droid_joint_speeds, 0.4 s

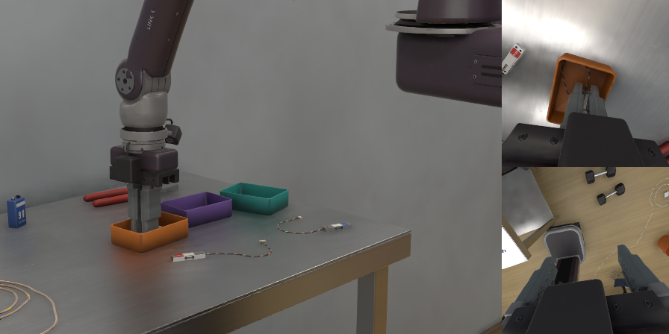R joints 16 14 25 104 0 38 -16, 405 -286 280, 0 0 -100, 0 -100 0, 94. L joints 21 66 23 67 -7 25 95, 473 362 18, -3 4 -100, 94 35 -1, 11. Torso joints 866. Camera -595 927 404, 79 -56 -24, -58 -81 -1

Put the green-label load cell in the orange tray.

[0.00, 0.00, 0.00, 0.00, 0.00, 0.00, 0.00, 0.00, 0.00, -0.01, 0.00, 0.01, 0.01, 0.00, -0.01, 0.72, 0.000]
